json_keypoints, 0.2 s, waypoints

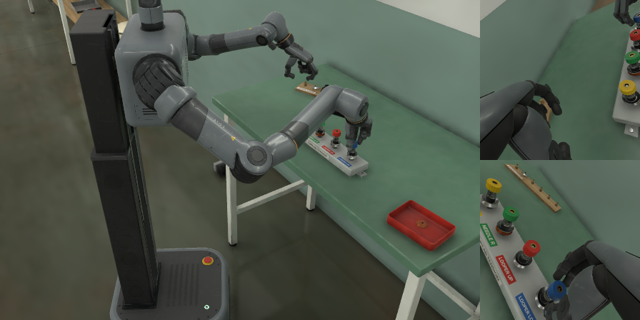R 643 -45 92, 2 0 -100, 56 83 1, 36, tips 17 20 124, 26 72 125, 6 72 125, -13 40 66. L 519 303 149, 1 0 -100, -98 19 -1, 25, tips 17 -18 108, 27 -75 109, 6 -44 74, -13 -40 66. Base. Camera 248 -1312 946, 2 81 -58, 100 -4 -1
{"right": {"points": [641.3, -44.5, 212.4, 627.8, -67.8, 92.2, 658.8, -21.6, 92.6], "thumb": [17.2, 19.6, 124.0], "index": [25.8, 71.7, 124.7], "middle": [5.6, 71.8, 124.5], "ring": [-13.1, 39.9, 66.4]}, "left": {"points": [517.5, 303.1, 268.9, 496.8, 306.8, 148.7, 541.0, 298.3, 149.2], "thumb": [16.7, -17.7, 108.1], "index": [26.5, -74.8, 109.5], "middle": [5.6, -43.7, 74.5], "ring": [-13.1, -39.9, 66.2]}, "base": [0.0, 0.0, 0.000]}

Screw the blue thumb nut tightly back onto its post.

{"right": {"points": [644.5, -45.4, 211.4, 631.6, -64.5, 91.2, 658.1, -25.0, 91.5], "thumb": [17.3, 19.3, 123.8], "index": [24.5, 62.8, 125.0], "middle": [5.6, 62.9, 124.8], "ring": [-13.3, 40.2, 66.0]}, "left": {"points": [520.1, 303.3, 268.2, 499.2, 306.9, 148.0, 543.4, 298.5, 148.5], "thumb": [16.8, -17.8, 108.1], "index": [25.9, -74.9, 109.4], "middle": [5.6, -43.7, 74.2], "ring": [-13.3, -39.9, 65.9]}, "base": [0.2, 0.0, 0.000]}
